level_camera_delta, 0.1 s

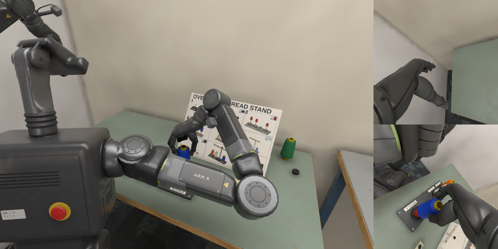R -7 430 592, -1 100 0, -100 -1 7, 39, tips 15 18 124, 24 73 125, 6 73 125, -11 43 56, -22 42 51. L -534 153 852, 0 100 0, 9 0 -100, 96, tips 15 12 123, 21 -106 124, 4 -106 125, -13 -107 122, -28 -104 102. Base. Camera 1333, 1 47 88, 100 -1 0

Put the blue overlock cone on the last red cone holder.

R500527500500500500486t502521495i498490498m501490497r500500500l501499500 L500500500500500500500 B500500500
